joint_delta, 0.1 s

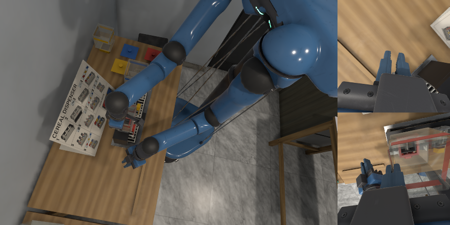R joints -48 49 54 0 -104 61, 494 241 336, 0 0 -100, -23 -97 0, 3. L joints 23 -7 99 0 -62 0, 468 384 143, 46 20 -87, 40 -92 0, 14. Torso joints 805. Base. Camera 450 506 1179, -19 -35 -92, -98 6 18

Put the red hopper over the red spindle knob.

R498501496496500501498 L500500501500500500500 B500500500
